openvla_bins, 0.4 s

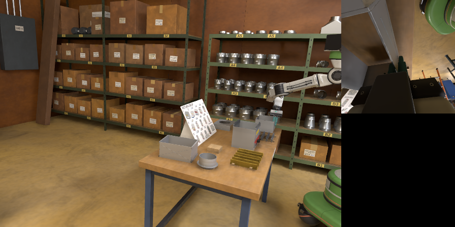R 899 93 2147, -21 97 -12, 88 14 -45, 6. Base. Camera 604, 4 -97 -22

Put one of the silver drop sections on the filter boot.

104 96 84 128 128 128 0 128 128 128
